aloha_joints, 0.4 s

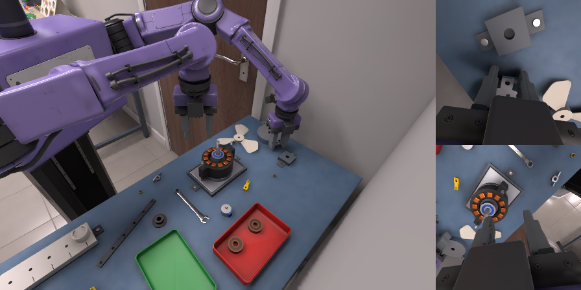R joints 108 4 84 87 75 104 -68, 424 93 181, 0 1 -100, -89 -45 0, 46. L joints 110 34 37 69 -35 -72 -15, 607 324 20, 0 0 -100, -79 -61 0, 32. Torso joints 716. Base. Camera 646 -289 544, -29 67 -68, 91 41 1
[1.927, 0.585, 0.643, 1.200, -0.614, -1.251, -0.258, 0.34, 1.886, 0.064, 1.471, 1.514, 1.317, 1.823, -1.183, 0.49, 0.716, 0.000, 0.000, 0.000]

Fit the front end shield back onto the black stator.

[1.927, 0.586, 0.643, 1.201, -0.615, -1.250, -0.257, 0.34, 1.846, 0.389, 1.434, 2.099, 1.263, 1.698, -1.296, 0.49, 0.716, 0.000, 0.000, 0.000]
